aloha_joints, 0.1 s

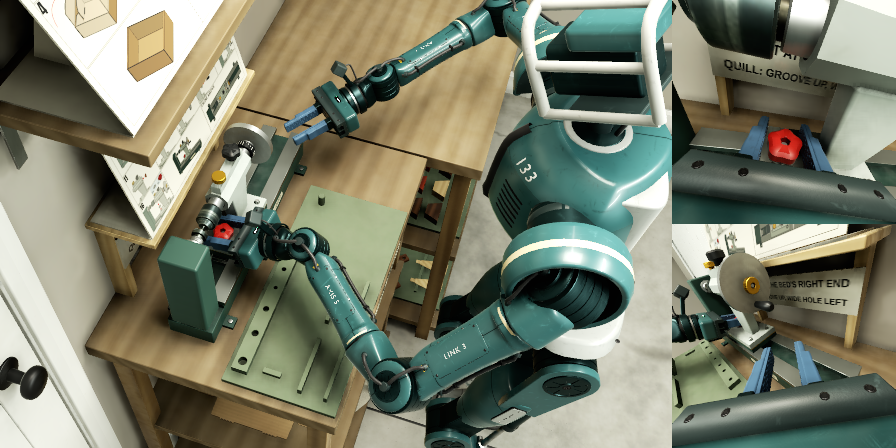R joints 38 66 -64 109 -14 -3 -100, 533 -207 143, 76 60 -26, 62 -79 0, 30. L joints 40 19 -59 86 -17 -44 -115, 640 38 106, 93 -22 -30, -23 -97 0, 42. Torso joints 451. Base. Camera 304 868 1324, 7 -59 -80, -98 -17 4
[0.703, 0.330, -1.036, 1.496, -0.293, -0.760, -2.004, 0.38, 0.669, 1.156, -1.112, 1.895, -0.248, -0.045, -1.753, 0.27, 0.451, 0.000, 0.000, 0.000]

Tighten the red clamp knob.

[0.665, 0.378, -1.035, 1.586, -0.303, -0.799, -2.001, 0.37, 0.670, 1.158, -1.113, 1.901, -0.248, -0.051, -1.754, 0.27, 0.451, 0.000, 0.000, 0.000]
